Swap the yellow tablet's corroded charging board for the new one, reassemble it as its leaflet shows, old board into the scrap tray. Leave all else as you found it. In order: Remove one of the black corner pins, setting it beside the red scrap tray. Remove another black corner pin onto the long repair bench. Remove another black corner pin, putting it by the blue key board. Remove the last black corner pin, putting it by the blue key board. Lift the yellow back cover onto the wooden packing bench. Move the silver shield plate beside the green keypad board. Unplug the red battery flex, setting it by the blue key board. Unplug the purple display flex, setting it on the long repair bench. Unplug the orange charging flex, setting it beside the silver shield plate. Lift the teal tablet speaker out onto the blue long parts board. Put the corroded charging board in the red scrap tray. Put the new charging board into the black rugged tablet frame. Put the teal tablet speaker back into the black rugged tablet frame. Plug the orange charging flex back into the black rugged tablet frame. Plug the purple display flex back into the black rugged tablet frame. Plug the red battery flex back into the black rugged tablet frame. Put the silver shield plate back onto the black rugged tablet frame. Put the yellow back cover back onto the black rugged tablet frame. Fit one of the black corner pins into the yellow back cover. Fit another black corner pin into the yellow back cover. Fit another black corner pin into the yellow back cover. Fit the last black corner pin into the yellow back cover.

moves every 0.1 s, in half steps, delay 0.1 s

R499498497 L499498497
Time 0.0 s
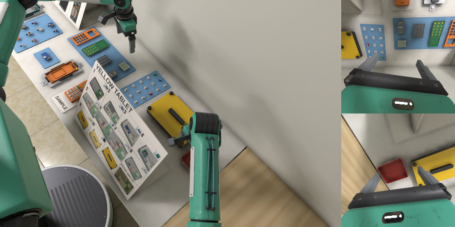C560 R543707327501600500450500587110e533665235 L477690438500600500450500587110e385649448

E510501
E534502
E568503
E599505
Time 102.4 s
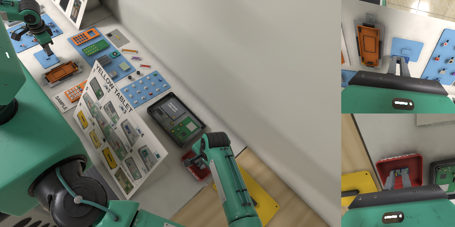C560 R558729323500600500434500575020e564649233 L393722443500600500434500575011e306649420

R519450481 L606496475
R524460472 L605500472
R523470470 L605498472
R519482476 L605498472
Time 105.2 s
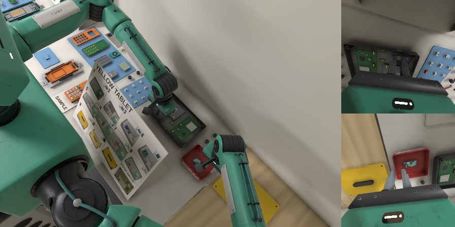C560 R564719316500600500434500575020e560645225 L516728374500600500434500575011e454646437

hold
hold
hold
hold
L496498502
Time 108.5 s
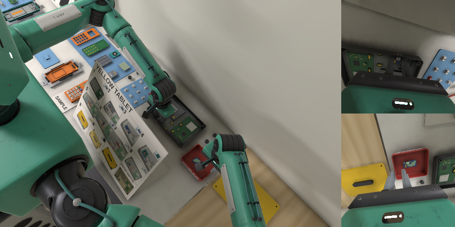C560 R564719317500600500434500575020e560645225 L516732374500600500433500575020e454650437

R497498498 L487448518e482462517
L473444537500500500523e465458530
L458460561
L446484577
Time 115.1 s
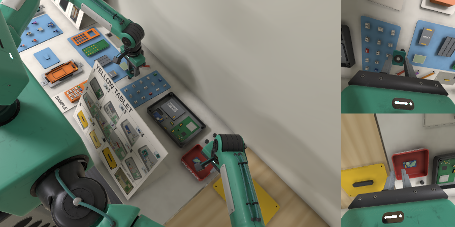C560 R564719317500600500434500575020e560645225 L489721420500600500433500575033e410639460

L556500410
L556498410
L558498411e593506462
L559498410e594506456
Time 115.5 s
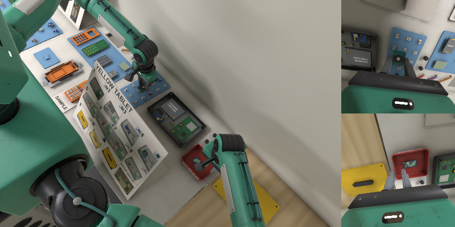C560 R564719317500600500434500575020e560645225 L502722400500600500433500575033e430641453

L557498413e586508454
L551504419e581512451
L540512433e565514458
L525524459
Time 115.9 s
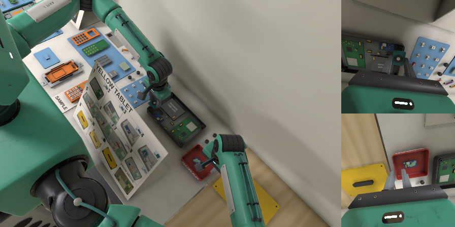C560 R564719316500600500434500575020e560645225 L514724382500600500433499575033e447643443

L509532485
L499522497
hold
hold
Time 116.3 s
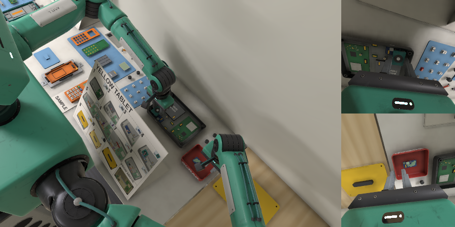C560 R564719317500600500434500575020e560645225 L515728381500600500433500575033e449646441

hold
hold
hold
L496498502
hold
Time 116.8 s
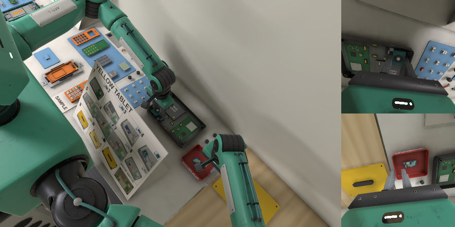C560 R564719317500600500434500575020e560645225 L514728381500600500433500575033e449646441

hold
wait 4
L497510501
L498522499
L497524498
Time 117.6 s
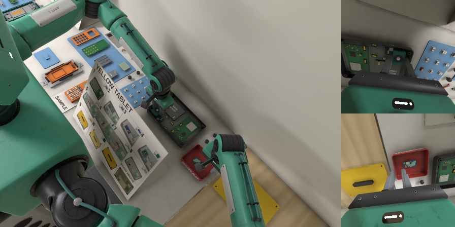C560 R564719317500600500434500575020e560645225 L514730381500600500433500575033e450647441

L497520498
L497514501
L497512501
L498512499
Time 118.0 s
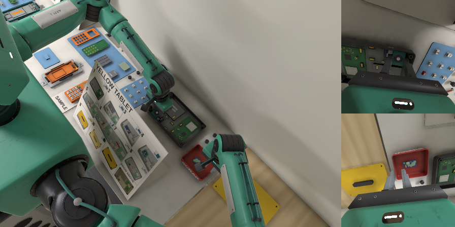C560 R564719317500600500434500575020e560645225 L514734381500600500433500575033e450650441

L498516499
hold
L497514501
L497508501
L497500501
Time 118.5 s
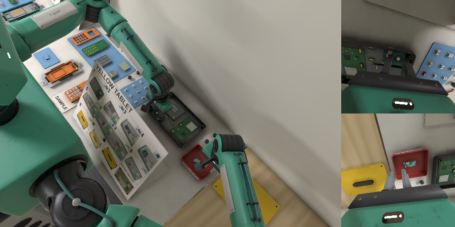C560 R563719316500600500434500575020e560645225 L514734381500600500433500575033e450650440

hold
hold
hold
hold
L497498501500500500510
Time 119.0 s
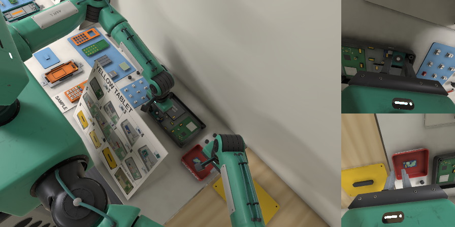C560 R564719316500600500434500575020e560645225 L514734381500600500433500575033e450650440

hold
hold
hold
L498496499
L498480499
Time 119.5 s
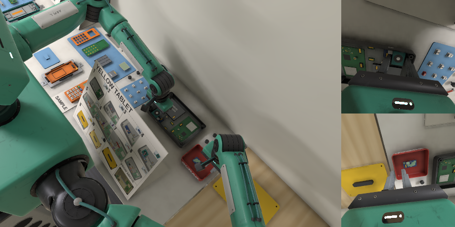C560 R564719317500600500434500575020e560645225 L514734381500600500433500575043e450650440

L495462504e494476506
L487448525500506500500e481464516
L477446549500512500476e461464530
L464466574500518500500e441476539
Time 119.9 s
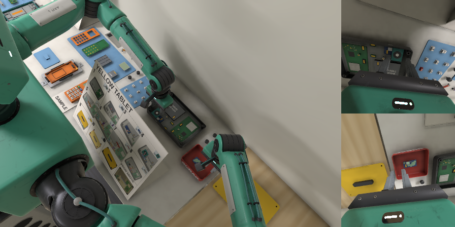C560 R564719316500600500434500575020e560645225 L513726384500600500436500577043e445643444

L459486592500524500500
L454500599500526500500
L455498601500526500500
L454498599500524500500e425494532
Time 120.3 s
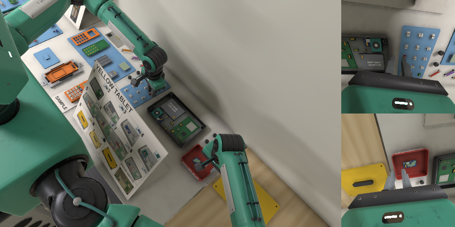C560 R564719317500600500434500575020e560645225 L503723407500600500452500588019e428641454

L455500599500524500500e425490527
L455500599500526500500
L456498600500526500500
L456498600502526501500
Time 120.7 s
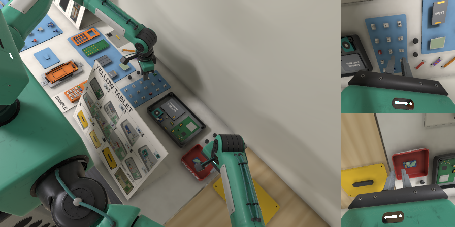C560 R564719316500600500434500575020e560645225 L495723426500600500468501595019e411640460

L456500597502524501500
L455498599500524500500e438498509
L456498600500526500500e445494506
L457498598503526499500e456498504
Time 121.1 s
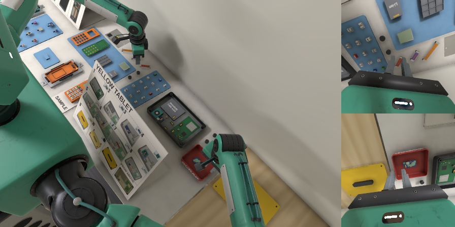C560 R564719317500600500434500575020e560645225 L485723450500600499489501599019e397640462

L458504594502524501500e458508503
L464516579500520500500e471514501
L471532560500516500500e486514501
L483540532
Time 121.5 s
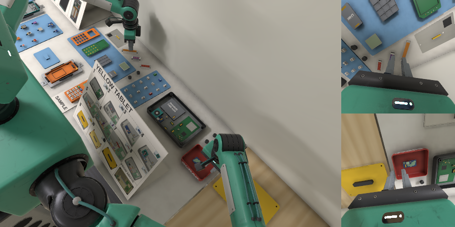C560 R563719317500600500434500575020e560645225 L478725466500600499503501600019e389642462

L494536510
L499524502
L500506500
hold
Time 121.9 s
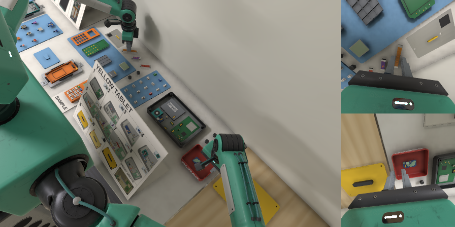C560 R564719317500600500434500575020e560645225 L477732469500600500505500600019e390644462

hold
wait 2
L499498497
hold
hold
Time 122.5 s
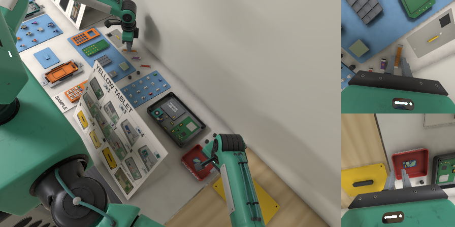C560 R563719317500600500434500575020e560645225 L477732469500600500505500600019e390644462

hold
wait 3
L499510497
L501522498500502500500
L500522500
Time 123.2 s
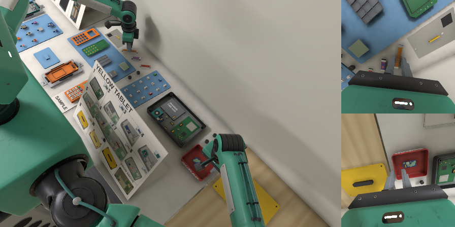C560 R563719317500600500434500575020e560645225 L477734469500600500505500600019e391646462

L500512500
L498504499
hold
L498498499501500498481
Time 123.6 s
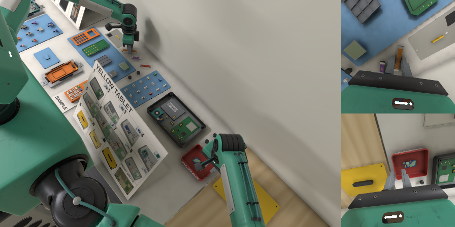C560 R563719317500600500434500575020e560645225 L477736469500600500506500600019e391647462

hold
hold
hold
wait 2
L498482499
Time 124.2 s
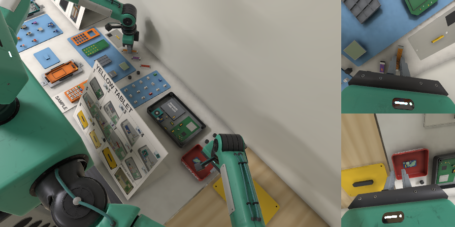C560 R563719317500600500434500575020e560645225 L477736469500600500506500600011e391647462

L499462497
L504442486e502474501
L512434468500504500500e507470500
L526450441499514502500e529478499
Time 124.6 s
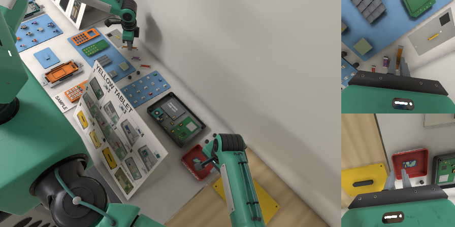C560 R563719317500600500434500575020e560645225 L479724464501600500508500600011e390642462

L537474419499520502500e543492498
L543490409500522500500e549496497
L542496406500520500500e557498495
L541498405500520500500e561498492
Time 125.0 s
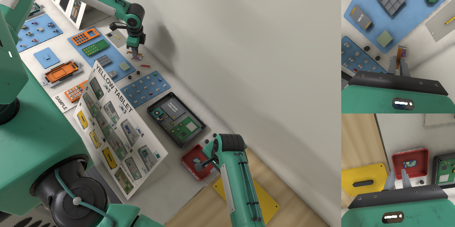C560 R564719317500600500434500575020e560645225 L488722447500600500522500598011e400640462

L542498404500522500500
L542498406498520499500
L542498406498520499500
L541500408500520500500e572502481
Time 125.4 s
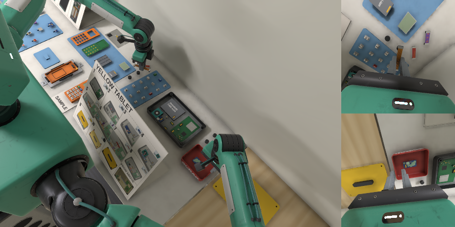C560 R564719317500600500434500575020e560646225 L497722427500600500537500593011e414641459

L541498408500520500500e578500475
L541498405498522499500e575502473
L541498405498522499500e575506468
L542498406500520500500e578508463
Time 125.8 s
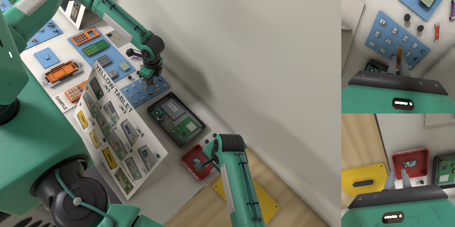C560 R564719317500600500434500575020e560645225 L507722407500600500551500586011e431640453

L541498408500520500500e580508457
L541498408499520497500e577504453
L541498405499520497500
L541496408498520499500
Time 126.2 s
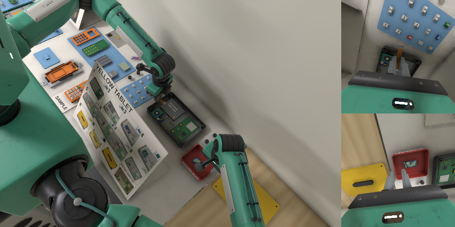C560 R564719316500600500434500575020e560645225 L517722384500600500565500576011e447641443

L540500410500520500500
L536506417500518500500
L530512431499516497500e552516449
L516524458499510497500e531514467
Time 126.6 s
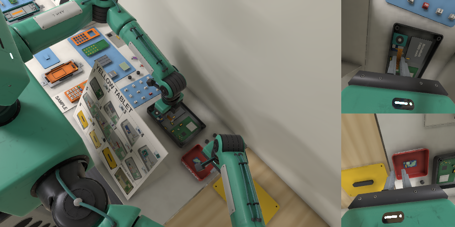C560 R564719316500600500434500575020e560645225 L524724369500600500574500568011e460644431

L504532486
L498522499
L497506501
hold
